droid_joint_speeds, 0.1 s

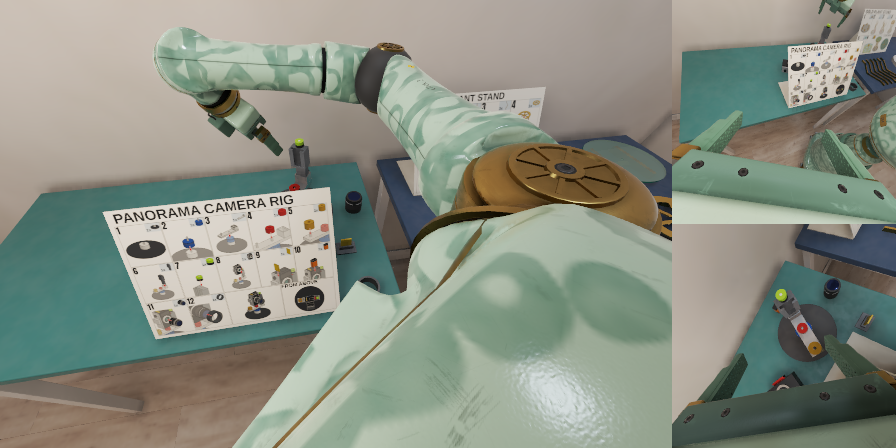R joints 89 47 -80 91 114 -143 9, 534 -382 299, 11 -50 -86, -98 6 -16, 108. L joints 69 67 -41 93 -91 98 -79, 489 311 411, 23 -72 -65, -96 -29 -2, 110. Torso joints 389. Base. Head -54 50. Camera 93 -63 620, 37 -52 -77, -81 -58 0

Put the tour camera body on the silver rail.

[0.00, -0.01, 0.00, -0.01, 0.00, 0.00, 0.00, 0.02, 0.00, 0.00, 0.00, -0.01, 0.00, 0.00, 0.00, 0.00, 0.000, 0.112, 0.021, 0.00, 0.00, 0.00]
